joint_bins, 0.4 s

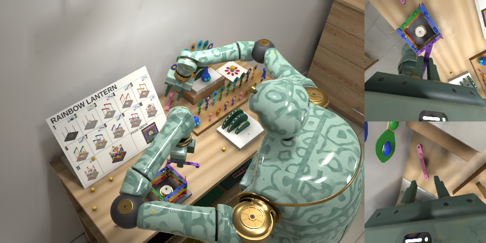R joints 103 45 -96 85 -119 78 -91, 645 -253 78, 29 11 -95, -89 -34 -31, 44. L joints 102 28 -74 121 143 -130 -18, 404 81 177, 0 0 -100, 36 -93 0, 11. Torso joints 219. Base. Camera 55 659 1166, 33 -56 -76, -86 -51 0

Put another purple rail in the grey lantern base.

128 128 128 128 128 128 128 102 114 147 143 122 135 108 59 0 128 128 128 128
